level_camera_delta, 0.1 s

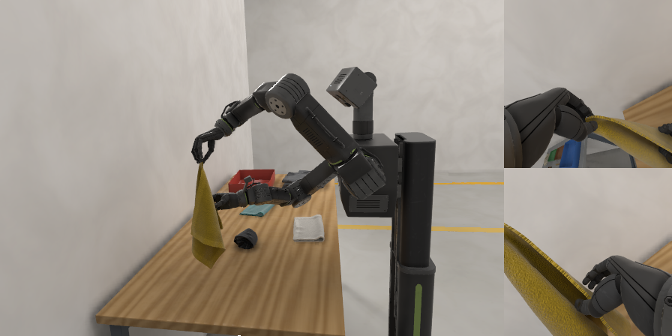R -179 406 1226, -68 14 -72, -73 0 69, 26, tips 13 20 104, 17 58 106, 3 59 105, -10 59 102, -24 60 92. L -180 236 1194, -19 93 -31, 96 25 16, 0, tips 15 -36 103, 17 -50 106, 3 -47 104, -10 -43 102, -23 -44 92. Base. Camera 676, -1 22 98, 100 6 0

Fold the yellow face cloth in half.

R502516501500500500499t500499500i500499500m500499500r500499500l500500500 L500500500500500500499t499491496i500509497m500502499r500500500l500500500 B500500500
